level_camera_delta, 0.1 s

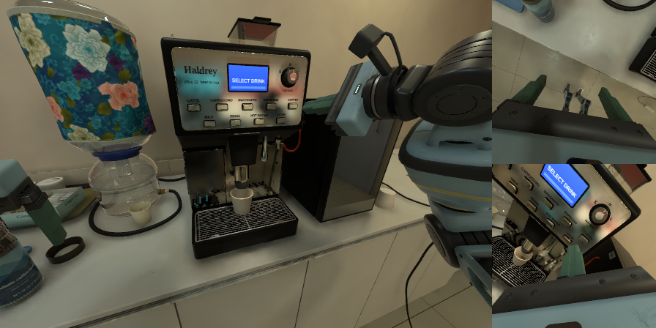R 139 20 374, -46 17 87, 45 -80 39, 0. L -335 194 163, -6 99 12, 88 0 48, 100. Base. Head -17 22. Camera 434, 0 38 93, 100 0 0

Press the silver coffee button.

R497500513 L500500500500500500500 B500500500
